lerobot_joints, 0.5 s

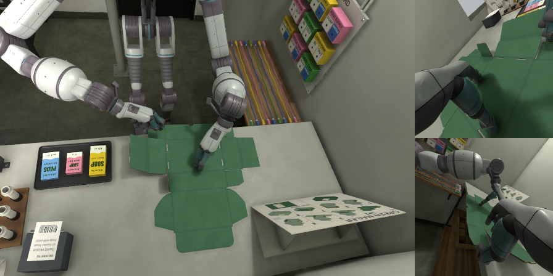R joints 47 52 -54 120 69 -34 -19, 538 -41 36, 14 34 -93, 37 85 37, 37, tips 22 18 142, 22 98 144, 9 54 93. L joints 34 18 -8 108 36 -83 -21, 672 174 19, 3 -1 -100, -79 62 -3, 119, tips 21 14 152, 30 -129 154, 6 -130 154. Torso joints 510. Base. Camera 1132 -73 1005, -46 23 -86, 19 97 16
{"right_j1.pos": 46.8, "right_j2.pos": 52.3, "right_j3.pos": -53.9, "right_j4.pos": 120.3, "right_j5.pos": 69.2, "right_j6.pos": -34.3, "right_j7.pos": -19.4, "right_grip.pos": 31, "right_thumb_x.pos": 22.1, "right_thumb_y.pos": 18.4, "right_thumb_z.pos": 142.4, "right_index_x.pos": 22.5, "right_index_y.pos": 97.9, "right_index_z.pos": 143.8, "right_middle_x.pos": 8.6, "right_middle_y.pos": 54.2, "right_middle_z.pos": 92.6, "left_j1.pos": 33.7, "left_j2.pos": 17.5, "left_j3.pos": -7.7, "left_j4.pos": 108.4, "left_j5.pos": 35.9, "left_j6.pos": -83.5, "left_j7.pos": -20.8, "left_grip.pos": 100, "left_thumb_x.pos": 20.5, "left_thumb_y.pos": 14.2, "left_thumb_z.pos": 151.6, "left_index_x.pos": 29.8, "left_index_y.pos": -129.5, "left_index_z.pos": 153.6, "left_middle_x.pos": 5.6, "left_middle_y.pos": -130.2, "left_middle_z.pos": 153.6, "t1.pos": 509.6, "forward.pos": 0.0, "left.pos": 0.0, "turn_left.pos": 0.0}

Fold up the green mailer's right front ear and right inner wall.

{"right_j1.pos": 45.8, "right_j2.pos": 51.2, "right_j3.pos": -55.0, "right_j4.pos": 117.6, "right_j5.pos": 69.6, "right_j6.pos": -32.5, "right_j7.pos": -22.3, "right_grip.pos": 32, "right_thumb_x.pos": 22.2, "right_thumb_y.pos": 18.1, "right_thumb_z.pos": 142.4, "right_index_x.pos": 22.5, "right_index_y.pos": 97.9, "right_index_z.pos": 143.8, "right_middle_x.pos": 8.6, "right_middle_y.pos": 54.2, "right_middle_z.pos": 92.7, "left_j1.pos": 33.9, "left_j2.pos": 17.5, "left_j3.pos": -8.0, "left_j4.pos": 107.0, "left_j5.pos": 36.0, "left_j6.pos": -83.5, "left_j7.pos": -21.3, "left_grip.pos": 100, "left_thumb_x.pos": 21.6, "left_thumb_y.pos": 13.5, "left_thumb_z.pos": 152.2, "left_index_x.pos": 29.9, "left_index_y.pos": -128.8, "left_index_z.pos": 153.5, "left_middle_x.pos": 5.7, "left_middle_y.pos": -130.2, "left_middle_z.pos": 156.6, "t1.pos": 508.2, "forward.pos": 0.1, "left.pos": 0.0, "turn_left.pos": 0.0}
